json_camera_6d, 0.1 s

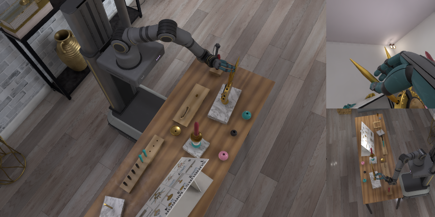R 345 -198 1339, 89 34 -31, -42 36 -83, 13, tips 12 26 105, 18 52 105, 3 52 105. Base. Camera 2103, -10 -46 -88
{"arm": {"position": [0.345, -0.198, 1.339], "rotation": [0.173, -0.871, -0.460, -0.422, 0.357, -0.834], "gripper": 0.013, "thumb": [0.012, 0.026, 0.105], "index": [0.018, 0.052, 0.105], "middle": [0.003, 0.052, 0.105]}, "base": [0.000, 0.000, 0.000]}

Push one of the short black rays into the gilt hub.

{"arm": {"position": [0.340, -0.200, 1.342], "rotation": [0.173, -0.871, -0.460, -0.422, 0.357, -0.834], "gripper": 0.018, "thumb": [0.012, 0.024, 0.105], "index": [0.018, 0.054, 0.105], "middle": [0.003, 0.053, 0.105]}, "base": [0.000, 0.000, 0.001]}
